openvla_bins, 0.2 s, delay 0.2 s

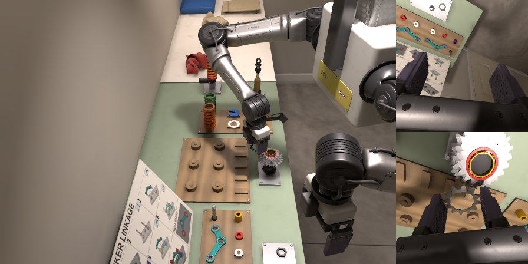R 215 47 1327, 13 74 66, 44 56 -71, 52. L 241 181 706, 6 76 64, 19 62 -76, 94. Base. Camera 1040, -6 -76 -64

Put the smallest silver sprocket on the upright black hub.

137 133 128 128 129 127 111 128 128 128 128 128 128 255 128 128 128
